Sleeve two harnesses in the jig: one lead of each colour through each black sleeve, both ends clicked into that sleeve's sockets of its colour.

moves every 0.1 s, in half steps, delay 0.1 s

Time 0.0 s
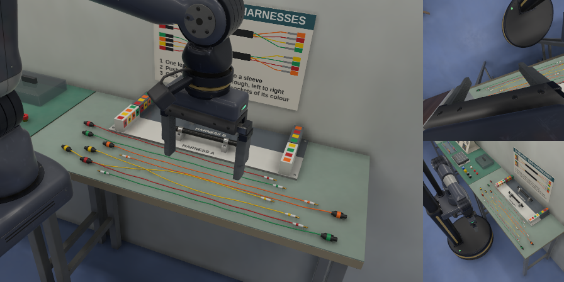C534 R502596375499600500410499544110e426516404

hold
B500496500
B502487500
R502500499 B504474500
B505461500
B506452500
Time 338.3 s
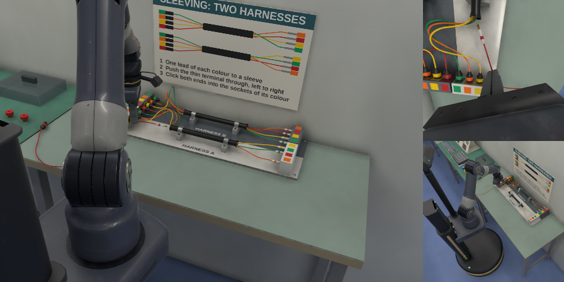C534 R449661511505600500506500400001e450546448

hold
hold
hold
hold
hold
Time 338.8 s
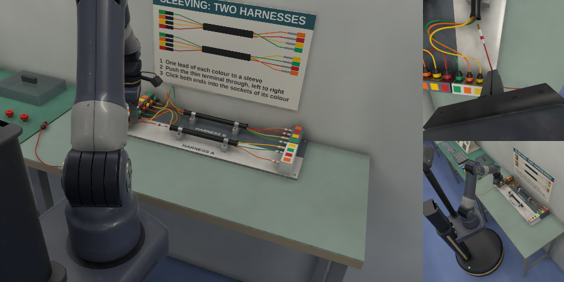C534 R449661511505600500506500400001e450546448

hold
hold
R504500500499500498500
R511504500499500496500
R522506501
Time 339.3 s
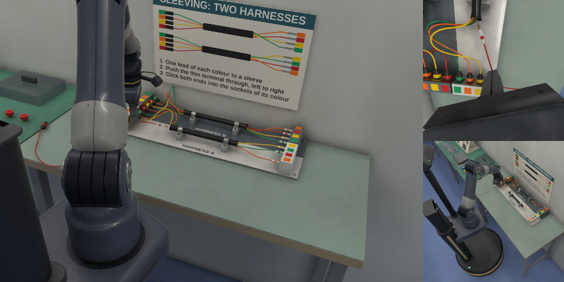C534 R449662511506600500506499400001e450546448

R530506500500498500500
R537506501500494504500
R541508502499494509500
R547510506499496513500
R551510506499500515500
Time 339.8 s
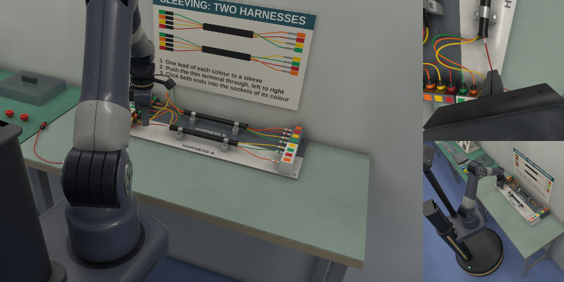C534 R458664512502600499510499400001e454547450

R554506508500512511500
R553502504501522504500
R544502498501522502500
R532502499500518500517
R517500500500510500500
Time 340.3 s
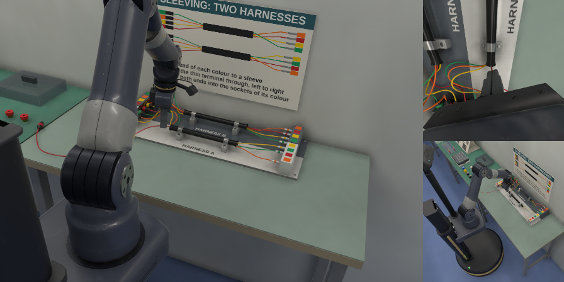C534 R471666513494600499496499400002e463550452

R506498498
hold
R501496497
R499486496
R493476492
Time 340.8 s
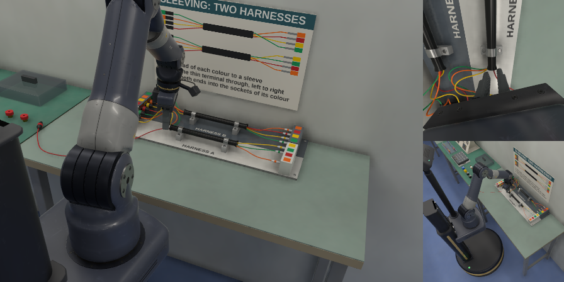C534 R473665513494600499494499400018e464550452

R473466478500498500500
R451460467501492497500
R427462465500474496500
R413472473500458494500
R425482481500460494500
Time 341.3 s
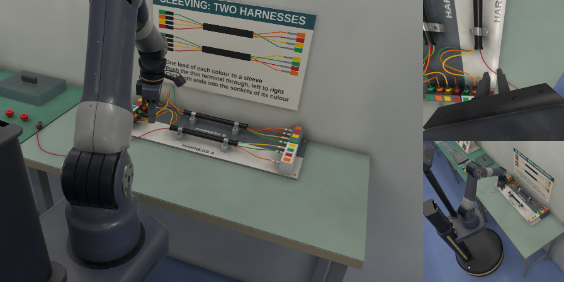C534 R460656507497600499507499400018e458544444

R446488486500468496500
R474494493500482500500
R493498498
hold
hold
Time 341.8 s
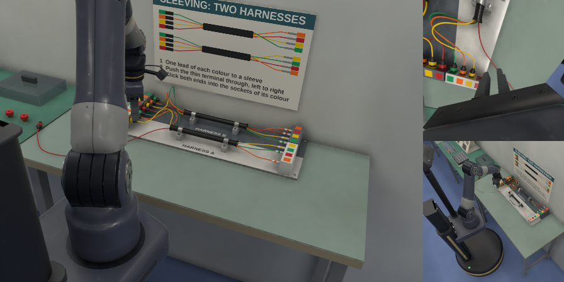C534 R450654505499600499526499403018e452541440

R499510498500490500500
R495522498500478500500
R492542496500468500500
R490558497502464499500
R492566496502472499500
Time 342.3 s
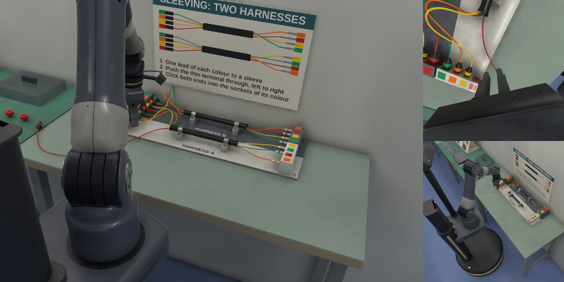C534 R449661505500600499543499410018e452543443

R495560498500484500500
R499540498500494500500
R502522499
R501508497
R501502497500500500482
